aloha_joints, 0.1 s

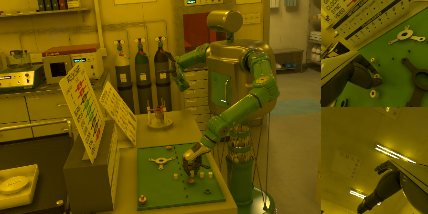R joints 41 70 -81 139 -105 -93 111, 377 -251 347, 93 0 36, -36 0 93, 96, tips 15 -12 123, 21 106 124, 4 106 125. L joints 82 60 -99 59 112 -33 -15, 587 474 26, -1 -12 -99, -100 8 0, 3, tips 15 -34 125, 16 -61 126, 7 -43 74. Torso joints 328. Base. Camera 1129 1519 702, -36 -88 -31, -91 40 -8
[1.429, 1.049, -1.723, 1.037, 1.949, -0.572, -0.261, 0.04, 0.015, -0.034, 0.125, 0.016, -0.061, 0.126, 0.007, -0.043, 0.074, 0.721, 1.227, -1.421, 2.428, -1.837, -1.621, 1.944, 1.00, 0.015, -0.012, 0.123, 0.021, 0.106, 0.124, 0.004, 0.106, 0.125, 0.328, 0.000, 0.000, 0.000]

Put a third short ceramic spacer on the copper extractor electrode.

[1.429, 1.049, -1.723, 1.036, 1.949, -0.572, -0.262, 0.00, 0.016, -0.043, 0.122, 0.017, -0.052, 0.123, 0.007, -0.043, 0.071, 0.721, 1.227, -1.421, 2.428, -1.837, -1.621, 1.944, 1.00, 0.015, -0.012, 0.123, 0.021, 0.106, 0.124, 0.004, 0.106, 0.125, 0.328, 0.000, 0.000, 0.000]
